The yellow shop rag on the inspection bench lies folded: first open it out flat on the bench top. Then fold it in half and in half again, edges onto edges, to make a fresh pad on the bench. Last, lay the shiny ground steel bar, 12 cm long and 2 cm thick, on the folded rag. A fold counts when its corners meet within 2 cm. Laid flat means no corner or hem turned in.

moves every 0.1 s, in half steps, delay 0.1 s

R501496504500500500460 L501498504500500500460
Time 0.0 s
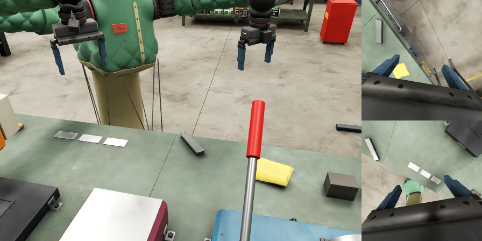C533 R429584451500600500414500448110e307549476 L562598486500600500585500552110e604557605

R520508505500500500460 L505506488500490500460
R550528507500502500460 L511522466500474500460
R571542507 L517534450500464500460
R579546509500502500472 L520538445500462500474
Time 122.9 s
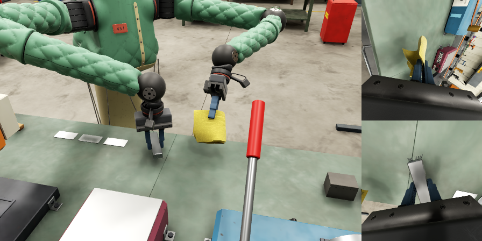C533 R478651444500600500402500479030e359550458 L523628449476567430479426436004e603588598

L489496430
L489494430e461506428
L491494430e459502428
L492494436e461502436
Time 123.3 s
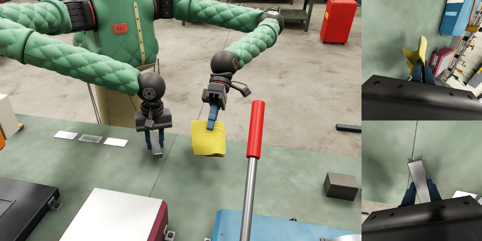C533 R478651444500600500402500479030e359550458 L521628433476567430478426436004e596588584

L495494460e471510454
Le486510479
hold
hold
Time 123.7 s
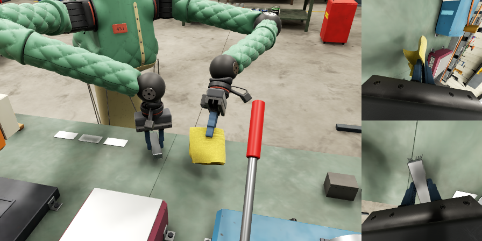C533 R478651444500600500402500479030e359550458 L520628425476567430479426436004e591587577

hold
hold
hold
hold
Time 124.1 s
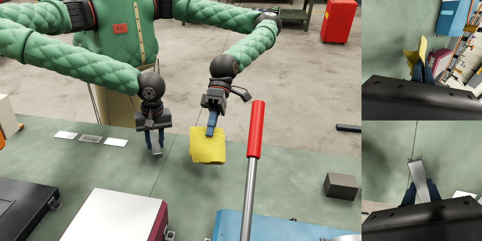C533 R477651444500600500402500479030e359550458 L520627425476567430479426436004e591587577

hold
L501496504
hold
L501496504496504493500
L504496501485516477500
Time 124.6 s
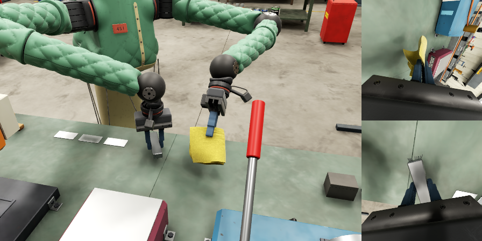C533 R478651444500600500402500479030e359550458 L520627425476567430479426437004e591587577

L506494500475528463500
L507494502472532458500e504494505
L507492502471532456500
L509492502474532458500
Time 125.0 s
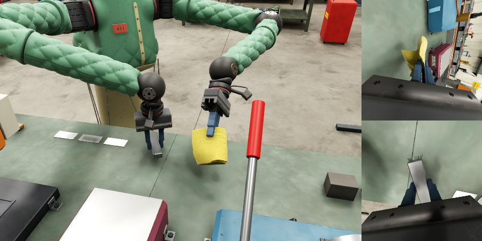C533 R478651444500600500402500479030e359550458 L521627425478561424452425454004e593586579

L507494502474532458500
L506494500472532458500e500496500
L504492501472532458500
L505492503472532458500e499480496
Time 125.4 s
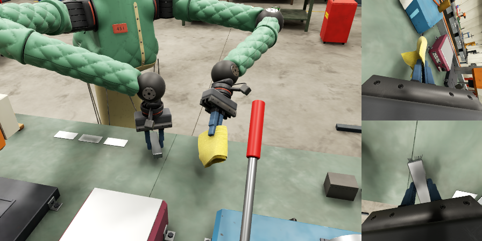C533 R478651444500600500402500479030e359550457 L523626424477551417422439484004e594584582

L505494503472530458500e499480498
L505494503472532458500
L504494505472532458500
L504494505472532458500
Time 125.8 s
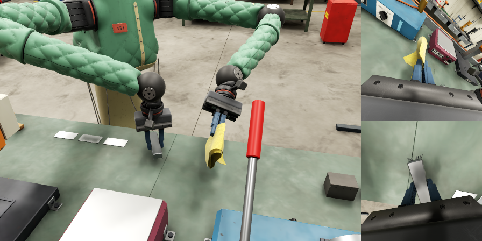C533 R478650444500600500402501479030e359550457 L524625424471541413407467515004e596580584

L503494503474532458500
L503494503474532458500
L501494504478526465500
L499498504489514482500
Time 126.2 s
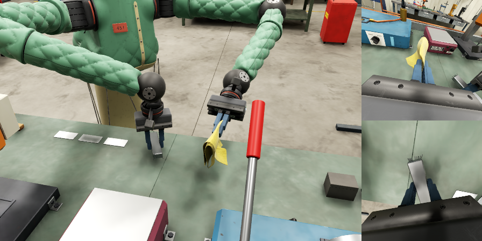C533 R478651444500600500402500479030e359550457 L525625424462533413409504542004e596574584

L499498504496504495500
hold
hold
hold
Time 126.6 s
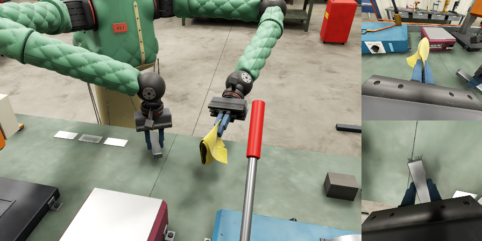C533 R478651444500600500402500479030e359550457 L525625424459531414412513547004e596572584

hold
L501496504
hold
hold
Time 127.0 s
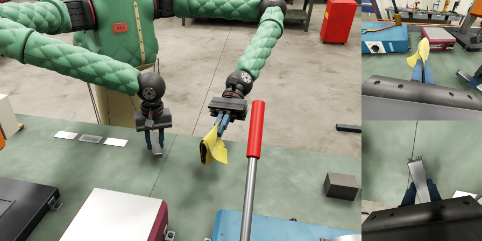C533 R478651444500600500402500479030e359550457 L525625424459531414412513546004e596572584

hold
hold
hold
hold
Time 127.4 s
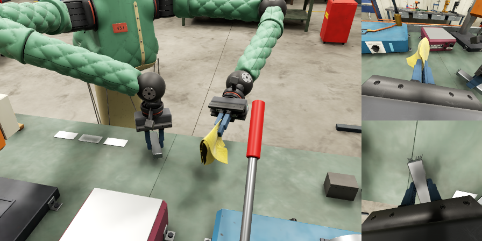C533 R478651444500600500402500479030e359550457 L525624424459531414412513546004e596572584

hold
hold
L531504498499502498500
L559510490498504499500
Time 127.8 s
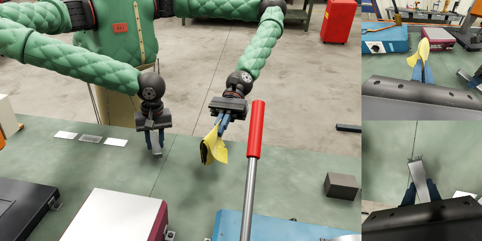C533 R478651444500600500402500479030e359550457 L525624424459531414412513546004e596572584

L573512488498504499500
L572512488499504496500
L572510488
L568512489499502496500
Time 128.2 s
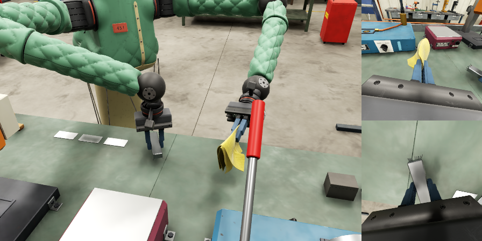C533 R478651444500600500402500479030e359550457 L539628421457531415414515549004e595564583

L546520500496506485500e485504475
L522528511492508473500e491516484
L492530523492508465500e494514487
L471528529491510461500e495510489
